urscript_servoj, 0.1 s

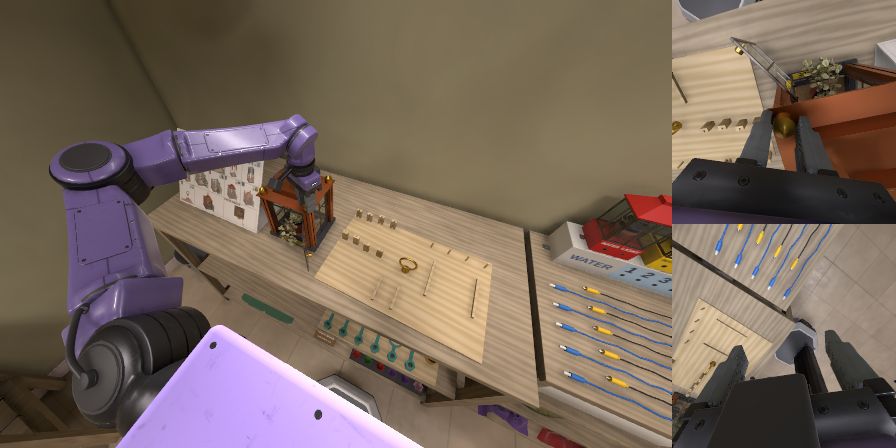R joints 167 17 -22 85 17 -91 48, 462 -479 400, 0 0 -100, -71 -71 0, 94. L joints 121 62 58 103 72 101 162, 501 316 226, 0 0 -100, 39 92 0, 30. Torso joints 841. Base. Head 26 50. Camera 119 34 693, 58 28 -77, 44 -90 0
servoj([2.9120, 0.2923, -0.3911, 1.4789, 0.2918, -1.5919, 0.8457]) # right
rq_move(0) # right
servoj([2.1151, 1.0747, 1.0176, 1.7892, 1.2581, 1.7556, 2.8276]) # left
rq_move(174) # left
set_torso([0.841])
set_base([0.000, 0.000, 0.0000])
set_head([0.4552, 0.8726])

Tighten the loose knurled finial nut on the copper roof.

servoj([2.1144, 1.0742, 1.0176, 1.7878, 1.2586, 1.7549, 2.8284]) # left
set_base([0.000, 0.000, -0.0006])
